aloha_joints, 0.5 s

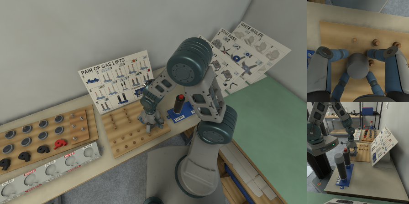R joints 23 -84 29 132 0 19 -19, 347 187 29, -1 0 -100, 17 99 0, 67, tips 0 -43 158, 44 0 157, 0 43 158, -43 0 157. Torso joints 587. Base. Head 1 57. Camera 10 164 786, 55 1 -84, 2 -100 0
[0.400, -1.472, 0.506, 2.307, -0.008, 0.327, -0.327, 0.42, 0.000, -0.043, 0.158, 0.044, 0.000, 0.157, 0.000, 0.043, 0.158, -0.043, 0.000, 0.157, 0.587, 0.000, 0.000, 0.000, 0.018, 0.993]

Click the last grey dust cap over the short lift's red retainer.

[0.402, -1.473, 0.506, 2.310, -0.007, 0.324, -0.328, 0.35, 0.000, -0.036, 0.158, 0.040, 0.000, 0.157, 0.000, 0.038, 0.158, -0.038, 0.000, 0.157, 0.587, 0.000, 0.000, 0.000, 0.016, 0.993]
